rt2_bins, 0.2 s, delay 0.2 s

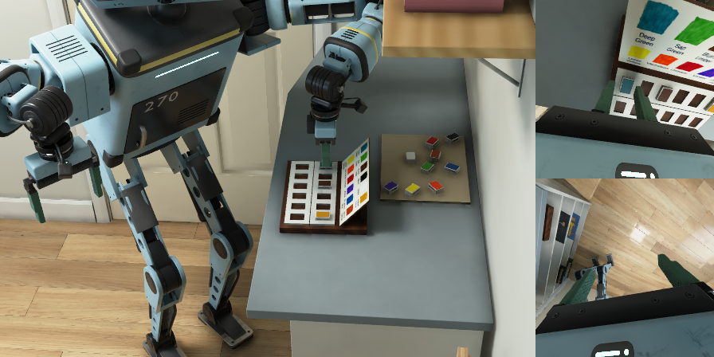R 420 -426 277, 0 0 -100, 0 -100 0, 110. L 387 231 55, -1 1 -100, 76 -65 -1, 34. Base. Camera 1687 -821 1286, -66 44 -61, 59 81 -5

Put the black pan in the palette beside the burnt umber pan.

0 128 128 128 128 128 128 0 121 161 136 131 127 144 175 128 128 128
